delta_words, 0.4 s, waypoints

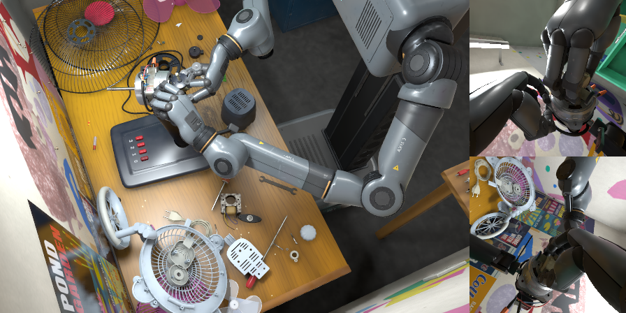R -96 977 579, -95 28 -12, 12 1 -99, 29, tips 16 24 123, 26 70 125, 6 70 126, -14 43 57. L -150 958 529, -83 37 42, 20 90 -39, 3, tips 17 -32 108, 25 -60 108, 6 -44 75, -13 -40 67. Base. Camera 1384, 3 93 38, 100 -4 0

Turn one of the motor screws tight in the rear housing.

R right 2 up 1 away 1 tipaway 0 close 15t510556466i497466486m500467483r500500500 L left 7 down 3 away 3 tipaway 0 close 1t500499500i500499501m500500500r500500500 B500500501
